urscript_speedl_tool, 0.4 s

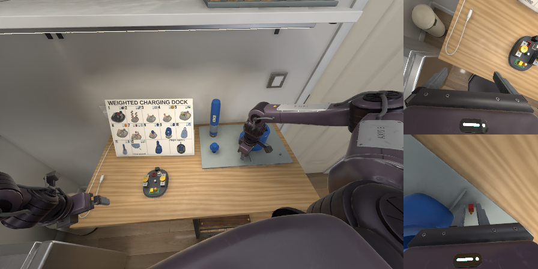R 223 645 426, 0 100 0, -67 0 -74, 26. L -389 543 142, -10 97 22, 92 0 40, 110. Base. Camera 678, 0 75 67, 100 0 0

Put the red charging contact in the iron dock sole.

speedl(in_tool([0.000, 0.000, 0.000, 0.00, 0.00, 0.00]), a=5) # right
rq_move(255) # right
speedl(in_tool([0.000, 0.000, 0.000, 0.00, 0.00, 0.00]), a=5) # left
rq_move(0) # left
set_base([0.000, 0.000, 0.000])
